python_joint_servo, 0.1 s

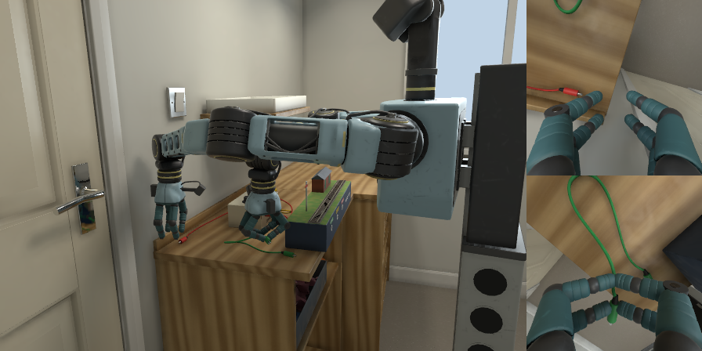R joints 90 -12 -98 77 -91 84 34, 384 140 50, 5 -4 -100, -58 -81 0, 0, tips 19 -4 109, 19 5 110, -19 10 107, -19 -11 107. L joints 98 26 -111 57 -76 78 143, 615 216 68, 3 2 -100, -41 91 0, 30, tips 19 23 131, 19 -23 131, -19 -23 131, -19 23 131. Torso joints 627. Base. Camera -72 926 418, 49 -85 -21, -87 -49 -3
right.servo_j([1.572, -0.201, -1.709, 1.343, -1.591, 1.469, 0.599])
right.gripper.move(0.000)
right.move_thumb(0.019, -0.004, 0.109)
right.move_index(0.019, 0.005, 0.110)
right.move_middle(-0.019, 0.010, 0.107)
right.move_ring(-0.019, -0.011, 0.107)
left.servo_j([1.705, 0.447, -1.938, 0.994, -1.333, 1.359, 2.500])
left.gripper.move(0.030)
left.move_thumb(0.019, 0.023, 0.131)
left.move_index(0.019, -0.023, 0.131)
left.move_middle(-0.019, -0.023, 0.131)
left.move_ring(-0.019, 0.023, 0.131)
torso.move(0.627)
base.move(0.000, 0.000, 0.000)

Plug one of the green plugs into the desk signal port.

right.servo_j([1.585, -0.231, -1.679, 1.225, -1.548, 1.513, 0.984])
right.move_thumb(0.019, 0.013, 0.090)
right.move_index(0.019, -0.019, 0.079)
right.move_middle(-0.019, -0.012, 0.083)
right.move_ring(-0.019, 0.012, 0.083)
left.servo_j([1.704, 0.442, -1.938, 0.986, -1.335, 1.356, 2.498])
left.gripper.move(0.031)
left.move_thumb(0.019, 0.024, 0.131)
